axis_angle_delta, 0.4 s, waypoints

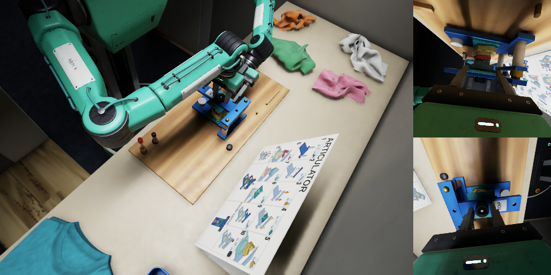R 536 0 935, 0 1 -100, -100 -5 0, 38. L 535 41 909, 1 -88 -47, 100 1 0, 65. Base. Camera 805 -487 1612, -26 42 -87, 77 63 7

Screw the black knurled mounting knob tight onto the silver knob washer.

right position: 0.0 0.0 0.0; rotation: 0.00 -0.01 1.00 49.1
left position: 0.0 0.0 0.0; rotation: 0.44 0.60 0.66 0.1; gripper: 5.5
base: 0.0 0.0 0.0
